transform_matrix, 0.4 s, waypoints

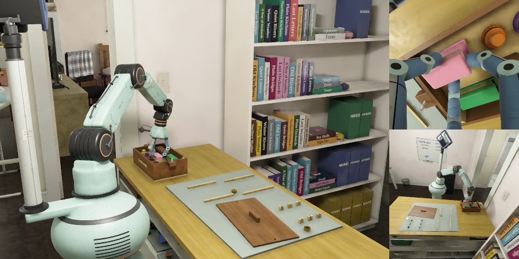R 421 -392 913, -2 18 -98, 54 -82 -16, 35, tips 0 -26 146, 22 13 146, -22 13 146. Base. Camera -1361 248 1586, 87 -41 -28, -43 -90 -1
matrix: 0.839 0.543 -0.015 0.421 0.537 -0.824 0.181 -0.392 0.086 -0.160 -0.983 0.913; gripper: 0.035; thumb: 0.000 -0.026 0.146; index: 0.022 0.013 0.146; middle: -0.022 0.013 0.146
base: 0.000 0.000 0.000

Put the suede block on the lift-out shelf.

matrix: 0.839 0.544 -0.008 0.422 0.536 -0.825 0.179 -0.392 0.091 -0.155 -0.984 0.898; gripper: 0.020; thumb: 0.000 -0.016 0.142; index: 0.009 0.006 0.140; middle: -0.009 0.005 0.140
